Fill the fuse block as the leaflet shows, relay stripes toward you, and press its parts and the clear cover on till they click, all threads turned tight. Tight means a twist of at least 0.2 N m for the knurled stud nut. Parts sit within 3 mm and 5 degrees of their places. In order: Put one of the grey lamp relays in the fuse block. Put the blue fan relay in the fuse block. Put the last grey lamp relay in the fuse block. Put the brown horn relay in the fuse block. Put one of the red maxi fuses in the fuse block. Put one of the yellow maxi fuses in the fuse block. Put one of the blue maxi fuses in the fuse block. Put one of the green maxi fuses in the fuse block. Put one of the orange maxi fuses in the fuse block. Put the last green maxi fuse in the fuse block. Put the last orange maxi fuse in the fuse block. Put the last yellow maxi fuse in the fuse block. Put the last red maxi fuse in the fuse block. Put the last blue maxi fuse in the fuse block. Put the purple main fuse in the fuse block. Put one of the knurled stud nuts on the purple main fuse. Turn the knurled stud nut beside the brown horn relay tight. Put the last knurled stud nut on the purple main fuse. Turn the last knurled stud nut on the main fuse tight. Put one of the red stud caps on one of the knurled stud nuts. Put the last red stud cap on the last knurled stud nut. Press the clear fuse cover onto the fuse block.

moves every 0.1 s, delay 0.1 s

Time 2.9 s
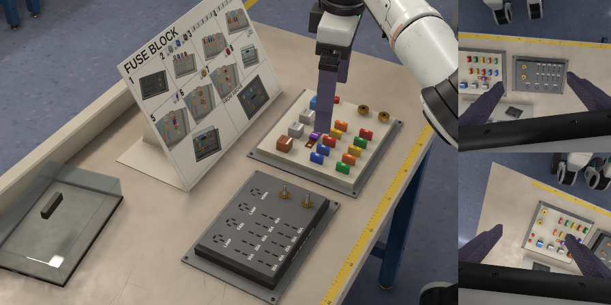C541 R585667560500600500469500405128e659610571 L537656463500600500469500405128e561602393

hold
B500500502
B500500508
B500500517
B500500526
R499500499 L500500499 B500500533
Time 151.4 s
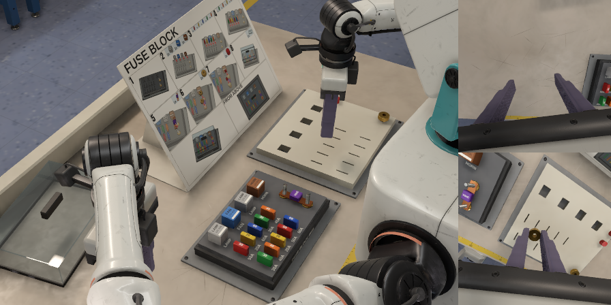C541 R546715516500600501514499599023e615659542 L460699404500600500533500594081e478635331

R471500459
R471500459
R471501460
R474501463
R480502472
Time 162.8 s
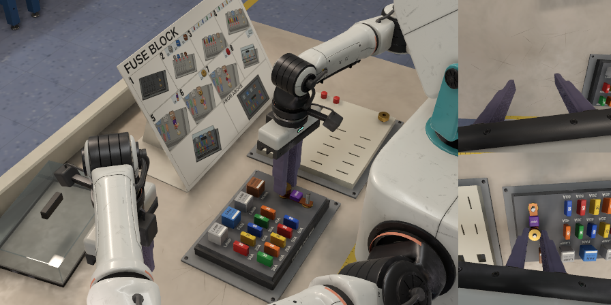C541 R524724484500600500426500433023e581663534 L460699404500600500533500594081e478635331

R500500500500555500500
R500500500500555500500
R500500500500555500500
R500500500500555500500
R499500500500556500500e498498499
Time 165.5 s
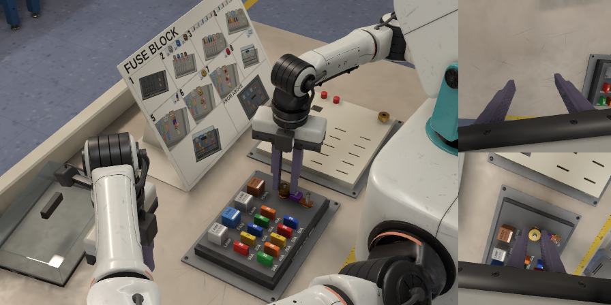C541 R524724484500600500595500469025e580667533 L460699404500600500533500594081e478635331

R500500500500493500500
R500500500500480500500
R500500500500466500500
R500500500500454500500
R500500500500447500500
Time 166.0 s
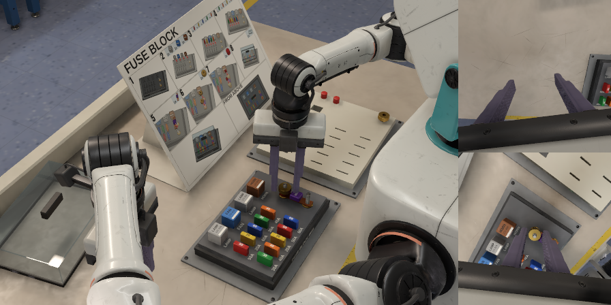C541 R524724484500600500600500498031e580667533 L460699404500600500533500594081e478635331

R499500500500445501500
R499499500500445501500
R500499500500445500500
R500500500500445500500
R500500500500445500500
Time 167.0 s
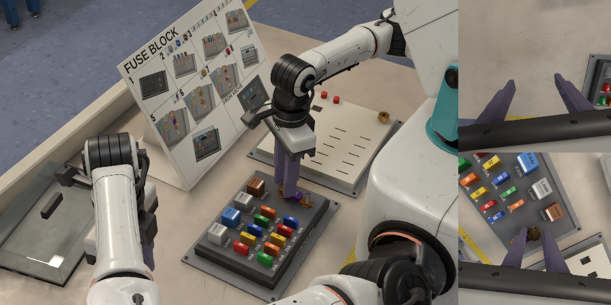C541 R523724484500600500454500589031e580665533 L460699404500600500533500594081e478635331

R500500500500445500500
R500500500500445500500
R500500500500445500500
R500500500500445500500
R500500500500445500500
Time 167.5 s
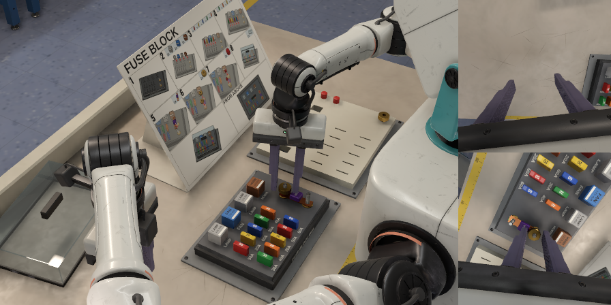C541 R523724484500600500400500505031e580664533 L460699404500600500533500594081e478635331

R500499500500445500500
R500499500500445500500
R500500500500445500500
R500500500500445500500
R500500500500445500500
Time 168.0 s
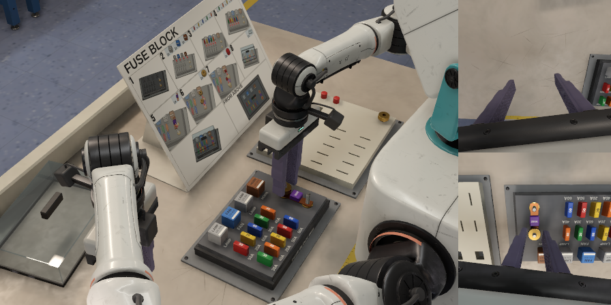C541 R523724484500600500445500416031e580663534 L460699404500600500533500594081e478635331

R500500500501445500500
R500500500501450500500e499495500
R500500500500459500500
R500500500500473500500
R500500500500488500500
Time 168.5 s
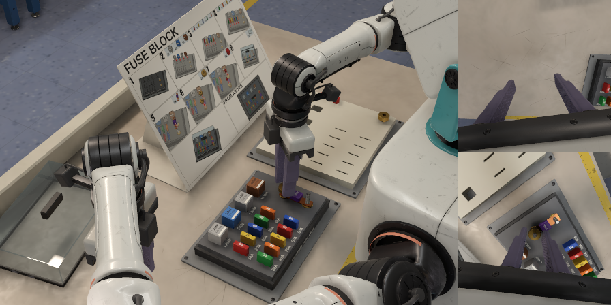C541 R524724484500600500536500407031e580662534 L460699404500600500533500594081e478635331

hold
hold
R500500500500501500469
hold
R500500500500500500500
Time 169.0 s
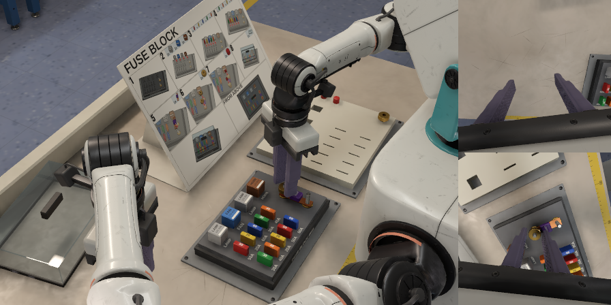C541 R524724484500600500545500411031e580662534 L460699404500600500533500594081e478635331

hold
hold
hold
R500500500500507500500
R500500500500520500500
R500500500500534500500
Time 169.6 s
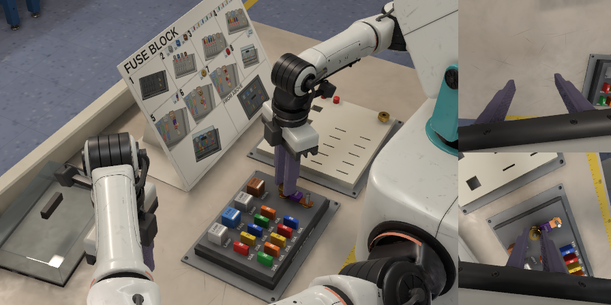C541 R524724484500600500542500409023e580662534 L460699404500600500533500594081e478635331

R500500500500546500500
R500500500500553500500
R500500500500555500500
R500500500500555500500
R500500500500555500500
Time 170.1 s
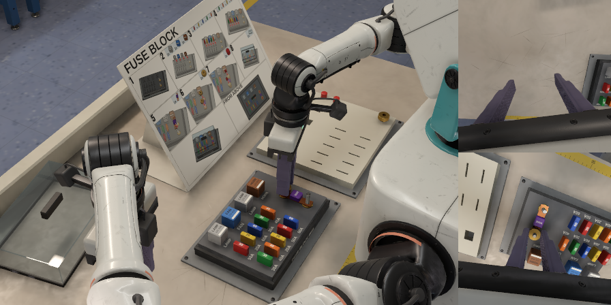C541 R524724484500600500459500409023e580663533 L460699404500600500533500594081e478635331

R500500500500555500500
R500500500500555500500
R500500499500555500500e501498501
R500500499500555500500
R500500499500555500500
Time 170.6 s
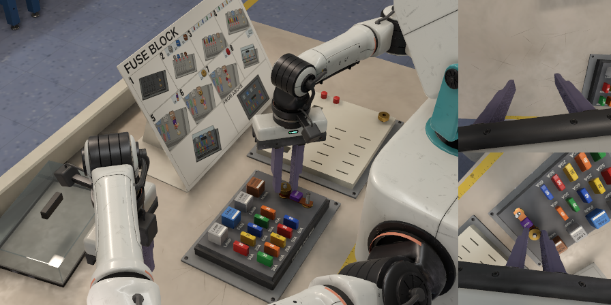C541 R524724484500600500401500490023e580663533 L460699404500600500533500594081e478635331

R500500499500555500500
R499500499500555500500
R499500500500556500500
R499500500500556501500
R499500500500555501500
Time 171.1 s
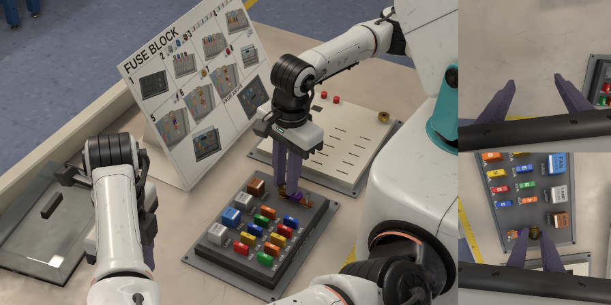C541 R524724484501600500441500581023e580664533 L460699404500600500533500594081e478635331

R499500500500555501500
R499500500500555500500
R499500500500555500500
R499500500500555501500
R499500500500555501500e500499500
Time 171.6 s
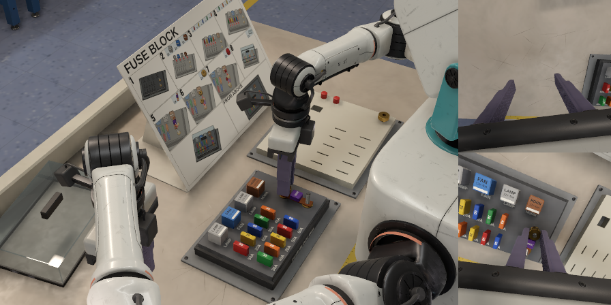C541 R524724484501600500540500592023e580666533 L460699404500600500533500594081e478635331

R499500500500555500500
R499500500500556500500
R499500500500556500500
R499500500500550500500
R500500500501540500500
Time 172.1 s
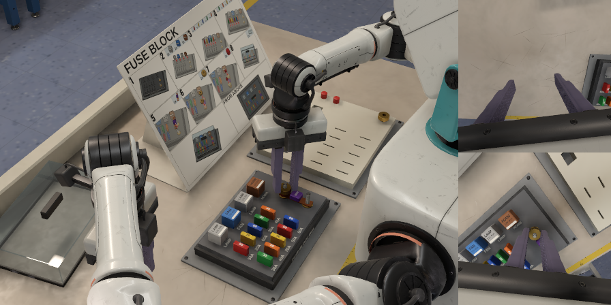C541 R524724484500600500599500511023e580667533 L460699404500600500533500594081e478635331

R500500500500527500500
R500500500500512500500
hold
hold
R500500500500500500510
R500500500500500500508
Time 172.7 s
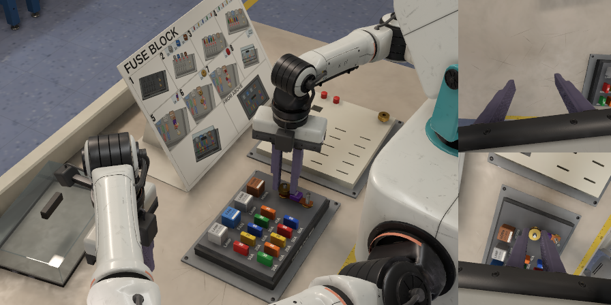C541 R524724484500600500595500469023e580667533 L460699404500600500533500594081e478635331

hold
hold
R500500500500498500500
R500500500500487500500
R500500500500473500500
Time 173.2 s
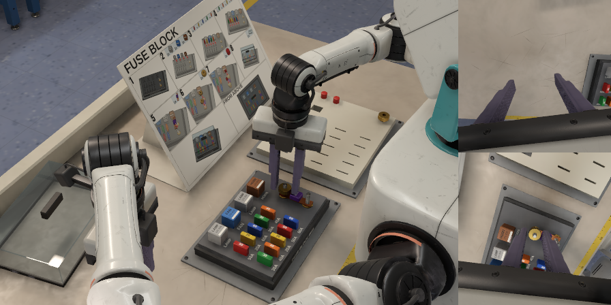C541 R524724484500600500596500473031e580667533 L460699404500600500533500594081e478635331

R500500500500459500500
R500500500500449500500
R500500500500446500500
R500500500500445500500
R499500500500445501500
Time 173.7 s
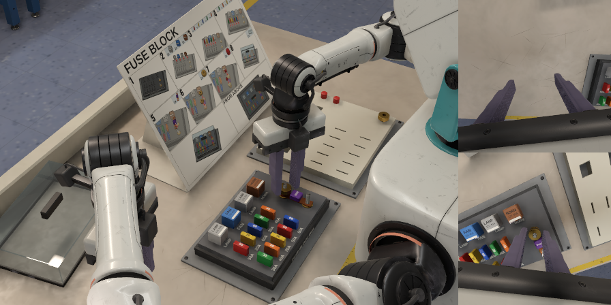C541 R524724484500600500584500555031e580667533 L460699404500600500533500594081e478635331

R499500500500445501500
R500500501500445500500
R501500500500445500500
R500500500500445500500
R500500500500445500500
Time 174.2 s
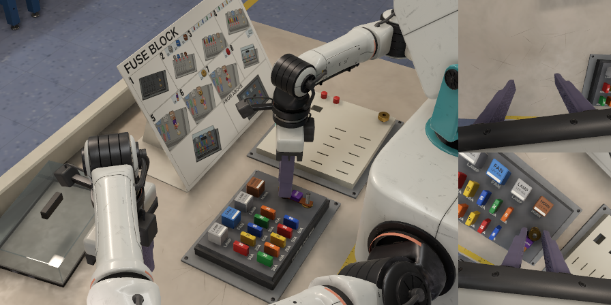C541 R524724484500600500494500600031e580666533 L460699404500600500533500594081e478635331

R500500500500445500500
R500500500500445500500e501496501
R500500500500445500500
R500500500500445500500
R500500500500445500500
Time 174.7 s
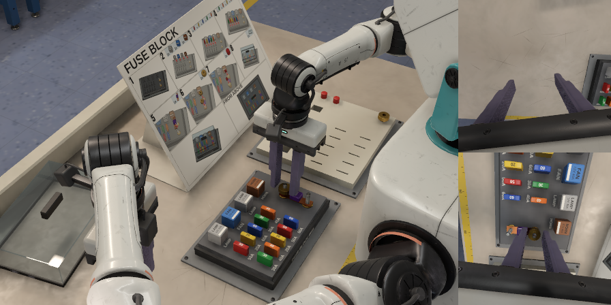C541 R523724484500600500411500545031e580664533 L460699404500600500533500594081e478635331

R500500500500445500500
R500500500500445500500
R500500500500445500500
R500500500500445500500
R500500500500445500500
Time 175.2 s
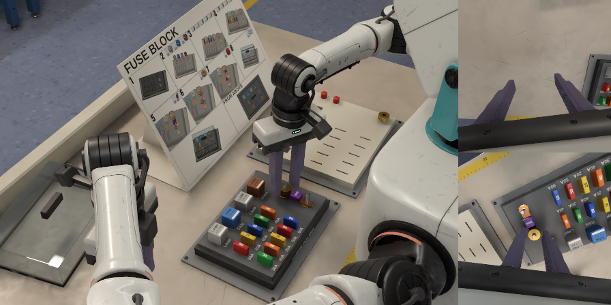C541 R523724484500600500416500446031e580663533 L460699404500600500533500594081e478635331

R500500500500445500500
R500500500500445500500
R500500500501445500500
R500500500501446500500
R500500500500454500500
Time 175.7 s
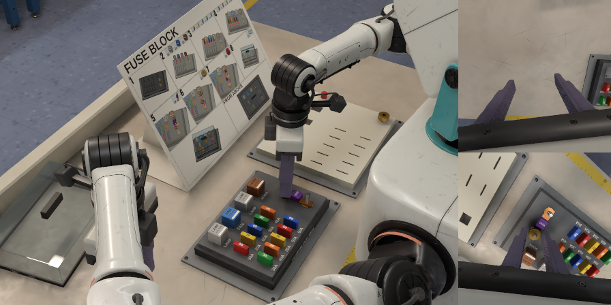C541 R524724484500600500504500400031e580663533 L460699404500600500533500594081e478635331

R500500500500466500500
R500500500500481500500
hold
hold
R500500500500500500469
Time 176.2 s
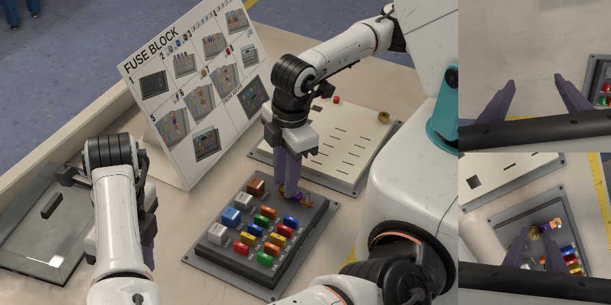C541 R524724484500600500546500411031e580662533 L460699404500600500533500594081e478635331

hold
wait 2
R500500500
hold
R500500500500503500500
R500500500500514500500
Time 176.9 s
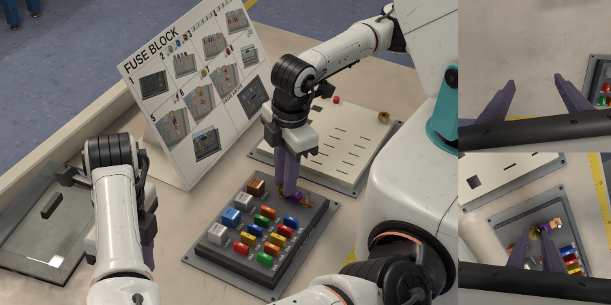C541 R524724484500600500546500411023e580662533 L460699404500600500533500594081e478635331

R500500500500527500500e501497501
R500500500500540500500
R500500500500550500500
R500500500500554500500
R500500500500555500500
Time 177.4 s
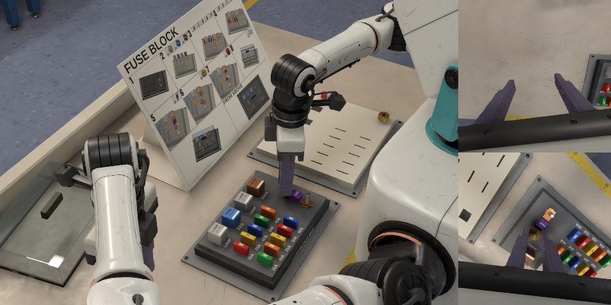C541 R524724484500600500489500401023e580662534 L460699404500600500533500594081e478635331

R500500500500555500500
R500500500500555500500
R500500499500555500500
R500500499500555500500
R500500499500555500500
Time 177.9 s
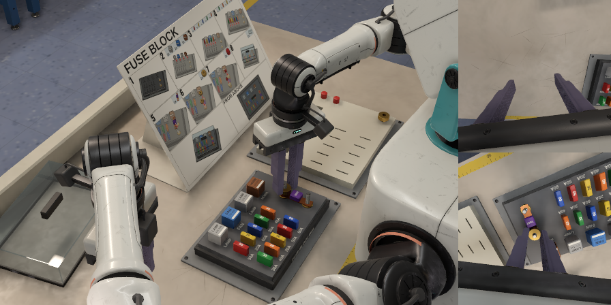C541 R524724485500600500409500459023e580663533 L460699404500600500533500594081e478635331

R500500499500555500500
R500500499500555500500
R499500499500556500500
R499500499500556500500e501499501
R499500499500555500500
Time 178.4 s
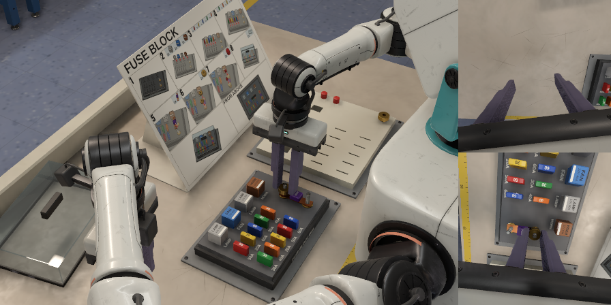C541 R524724484500600500419500559023e580665533 L460699404500600500533500594081e478635331

R499500500500555500500
R499500500500555501500
R499500500500555501500
R499500500500555500500
R499500500500555500500
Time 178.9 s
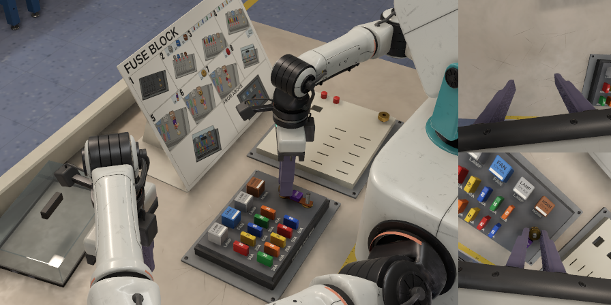C541 R524724484500600500510500599023e580665533 L460699404500600500533500594081e478635331

R499500500500555501500
R499500500500556501500
R499500500500556500500e501500501
R499500500500555500500
R499500500500553500500
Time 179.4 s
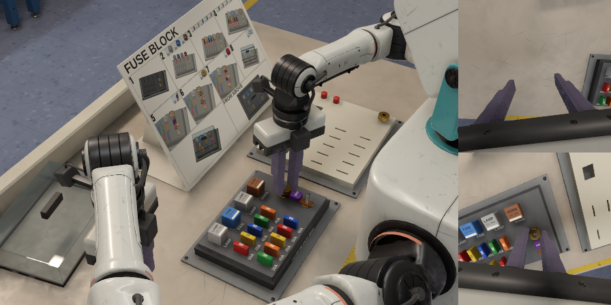C541 R524725484500600500591500541023e580667533 L460699404500600500533500594081e478635331

R499500500500545500500
R500500500500535500500
R500500500500520500500
hold
hold
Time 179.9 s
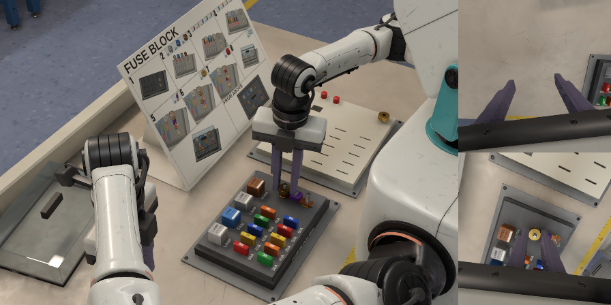C541 R524725484500600500595500470023e580668533 L460699404500600500533500594081e478635331

R500500500500500500510
R500500500500500500508
hold
hold
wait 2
R500500500500498500500
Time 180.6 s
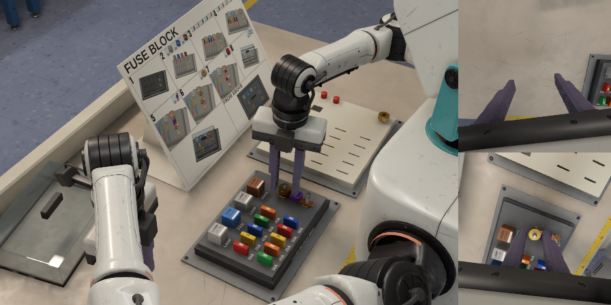C541 R524725484500600500595500469031e580668533 L460699404500600500533500594081e478635331

R500500500500486500500
R500500500500473500500
R500500500500460500500
R500500500500450500500
R500500500500445500500
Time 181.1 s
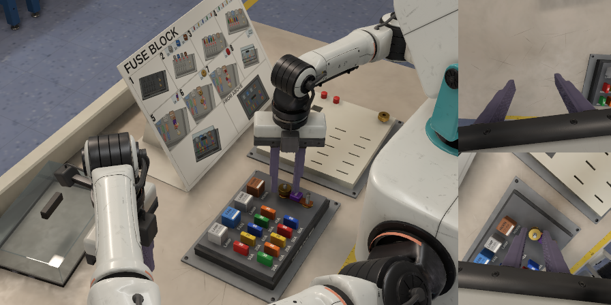C541 R524725484500600500600500506031e580667533 L460699404500600500533500594081e478635331

R500500500500445500500
R500500500500445500500
R499500500500445500500
R499500500500445501500
R500500500500445501500
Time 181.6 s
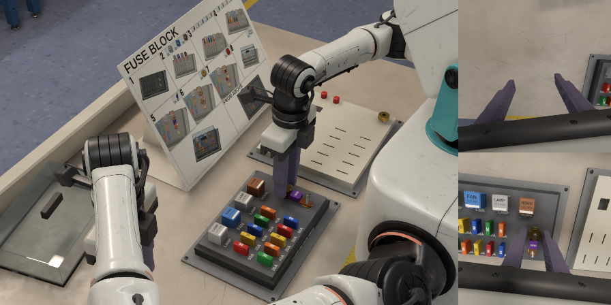C541 R523725484500600500545500589031e580666533 L460699404500600500533500594081e478635331

R501500501500445500500
R500500500500445500500
R500500500500445500500
R500500500500445500500
R500500500500445500500
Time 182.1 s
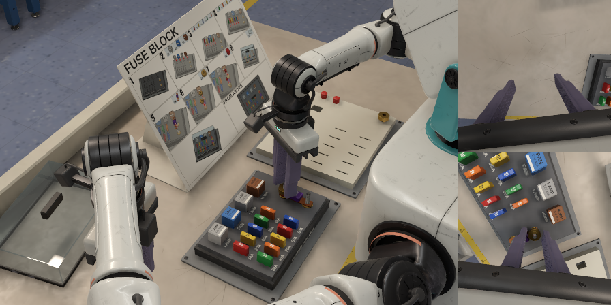C541 R524725484500600500445500584031e580665533 L460699404500600500533500594081e478635331

R500500500500445500500
R500500500500445500500
R500500500500445500500
R500500500500445500500e498494499
R500500500500445500500
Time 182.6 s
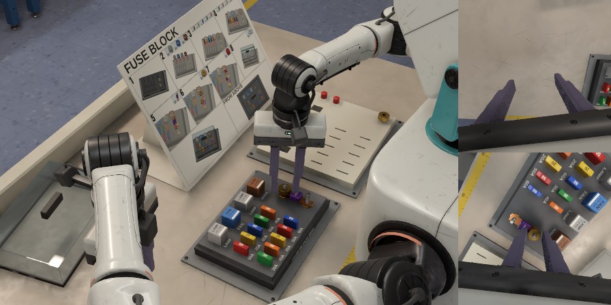C541 R523725484500600500400500495031e580664533 L460699404500600500533500594081e478635331

R500500500500445500500
R500500500500444500500
R500500500500444500500
R500500500501445500500
R500500500501445500500
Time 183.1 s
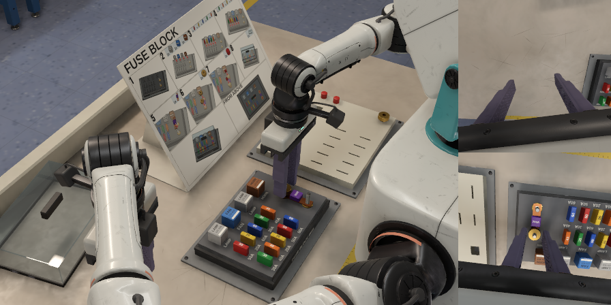C541 R524725484500600499455500411031e580663534 L460699404500600500533500594081e478635331

R500500500500447500500
R500500500500455500500
R500500500500466500500
R500500500500481500500
hold
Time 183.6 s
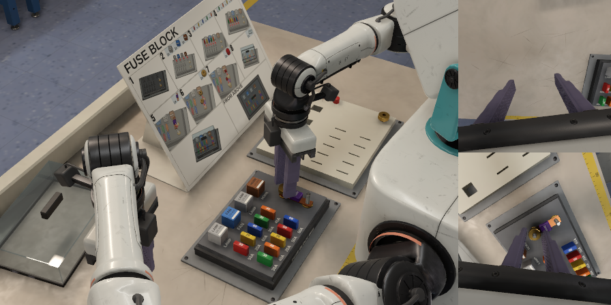C541 R524725484500600500540500408031e580662534 L460699404500600500533500594081e478635331

R500500500500499500500
hold
hold
R500499500
R500499500500500500469
hold
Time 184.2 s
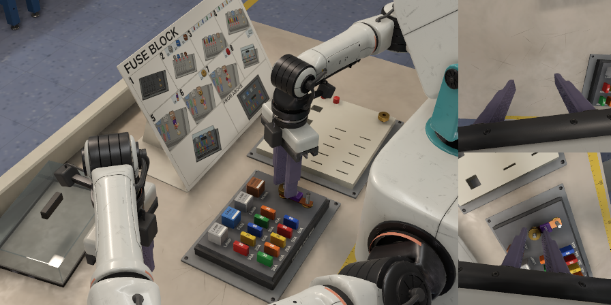C541 R524724484500600500546500411031e580662534 L460699404500600500533500594081e478635331

hold
hold
hold
hold
R500500500500503500500
R500500500500514500500
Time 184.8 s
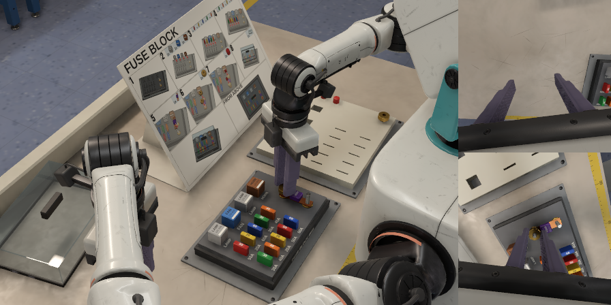C541 R524724484500600500545500411023e580662534 L460699404500600500533500594081e478635331

R500500500500527500500
R500500500500540500500
R500500500500550500500
R500500500500554500500
R500500500500555500500e501498501
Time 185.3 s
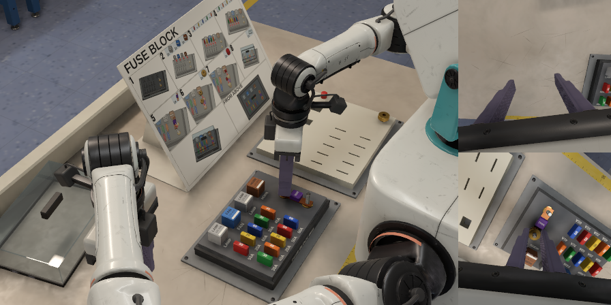C541 R524724484500600500479500402023e580663534 L460699404500600500533500594081e478635331

R500500500500555500500
R500500500500555500500
R500500500500555500500
R500500499500555500500
R500500499500555500500
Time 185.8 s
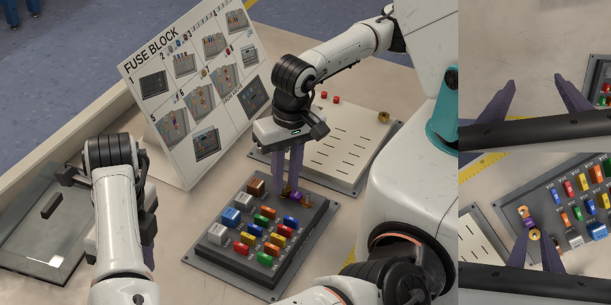C541 R524724484500600500405500469023e580663534 L460699404500600500533500594081e478635331

R500500499500555500500
R500500499500555500500
R500500499500555500500
R499500499500556500500
R499500499500556500500
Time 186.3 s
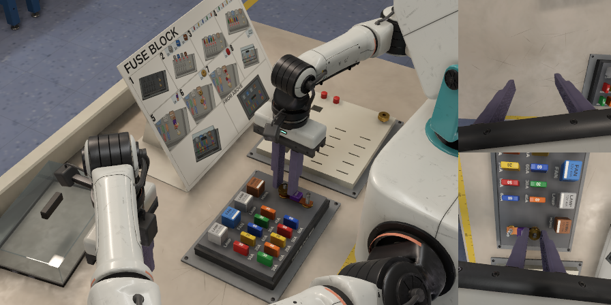C541 R524725484500600500426500567023e580664533 L460699404500600500533500594081e478635331

R499500500500555500500
R499500500500555501500
R499500500500555501500
R499500500500555501500e502500501
R499500500500555500500
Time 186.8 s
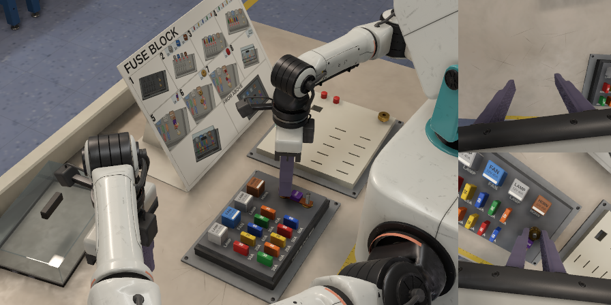C541 R524725484500600500520500598023e580666533 L460699404500600500533500594081e478635331

R499500500500555500500
R499500500500556501500
R499500500500556501500
R499500500500555500500
R499500500500553500500
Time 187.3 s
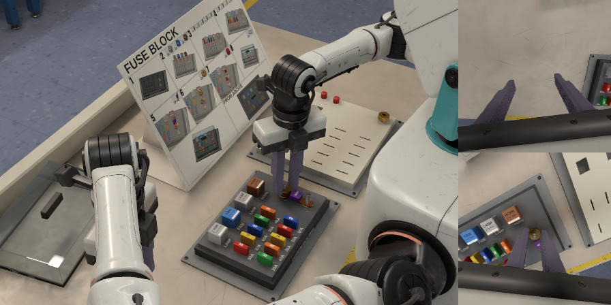C541 R524725484500600500595500531023e580667533 L460699404500600500533500594081e478635331

R499500500500546500500
R500500500500536500500
R500500500500521500500
hold
R500500501500503500500
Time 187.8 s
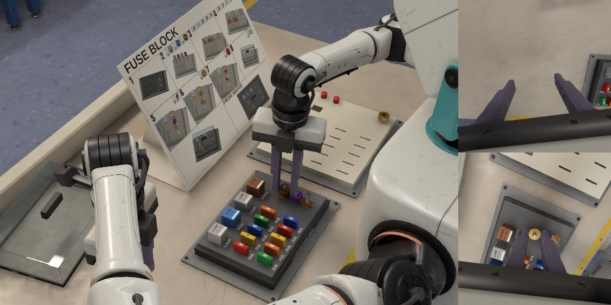C541 R524725484500600500596500471024e580668533 L460699404500600500533500594081e478635331

hold
hold
hold
R500500501500501500510
R500500501500501500509
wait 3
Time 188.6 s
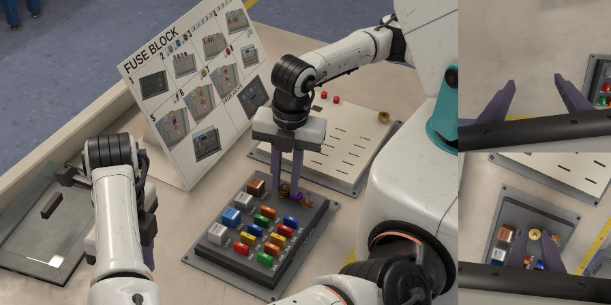C541 R524725484500600500595500470033e580668533 L460699404500600500533500594081e478635331

hold
R500496499
R500488499
R503483503500498500505
R509485509500494500500
